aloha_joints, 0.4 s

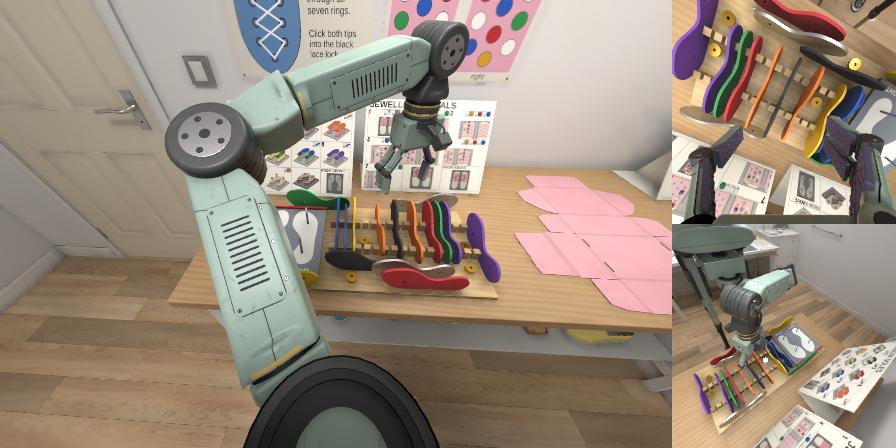R joints -37 117 75 93 62 102 92, 688 -130 196, 0 0 -100, -42 91 0, 98. Torso joints 584. Base. Head 3 45. Camera 237 4 496, 71 4 -71, 5 -100 0
[-0.651, 2.039, 1.314, 1.629, 1.079, 1.774, 1.614, 0.82, 0.584, 0.000, 0.000, 0.000, 0.051, 0.785]

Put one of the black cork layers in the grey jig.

[-0.632, 2.010, 1.332, 1.619, 1.110, 1.767, 1.054, 0.37, 0.585, 0.000, 0.000, 0.000, 0.050, 0.785]
